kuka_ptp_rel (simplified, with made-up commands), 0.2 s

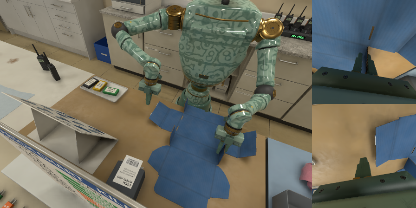R joints 81 61 -99 122 81 -84 96, 426 -269 74, 24 -2 -97, 6 100 -1, 0. L joints 44 16 -39 83 57 -103 61, 579 148 32, 35 -5 -94, 12 99 -1, 12. Torso joints 334. Base. Camera 1026 -59 717, -67 -18 -72, -30 95 4

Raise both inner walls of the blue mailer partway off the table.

R: PTP_REL {A1 -0.02, A2 0.08, A3 0.02, A4 -0.05, A5 0.02, A6 0.04, A7 -0.16}
L: PTP_REL {A1 0.01, A2 -0.21, A3 -0.13, A4 0.11, A5 -0.10, A6 -0.25, A7 0.34}
L: GRIP(22.3)
